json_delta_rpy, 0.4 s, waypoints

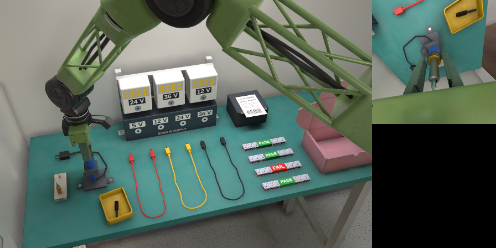R 1009 -29 136, 0 0 -100, -58 82 0, 37. Base. Camera 431 522 931, 32 -67 -67, -90 -43 0

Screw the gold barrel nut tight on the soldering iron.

{"arm": {"position": {"x": 0.0, "y": 0.1, "z": 0.8}, "rotation": {"roll": 0.0, "pitch": 0.0, "yaw": 38.1}}, "base": {"forward": -0.1, "left": 0.1, "turn_left": 0.0}}
